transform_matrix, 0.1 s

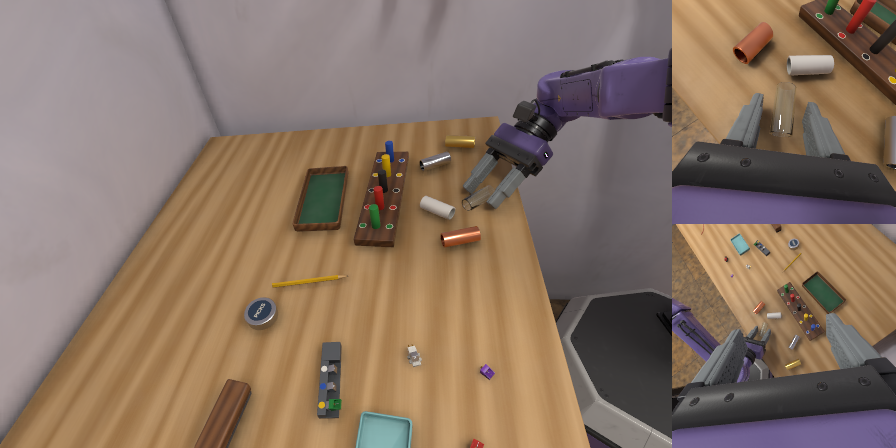R 513 -253 415, 40 55 -73, 79 -61 -2, 94. L 477 -75 20, 71 39 -59, 48 -88 0, 48. Camera 681 490 512, 9 -73 -67, -99 3 -17
right matrix: 0.461 0.791 0.403 0.513 0.569 -0.611 0.550 -0.253 0.681 -0.025 -0.732 0.415; gripper: 0.094
left matrix: 0.514 0.480 0.711 0.477 0.283 -0.877 0.388 -0.075 0.810 0.002 -0.587 0.020; gripper: 0.048

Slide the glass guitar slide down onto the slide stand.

right matrix: 0.461 0.791 0.403 0.513 0.569 -0.611 0.550 -0.253 0.681 -0.024 -0.732 0.416
left matrix: 0.515 0.479 0.711 0.477 0.283 -0.878 0.387 -0.075 0.809 0.002 -0.587 0.020; gripper: 0.017
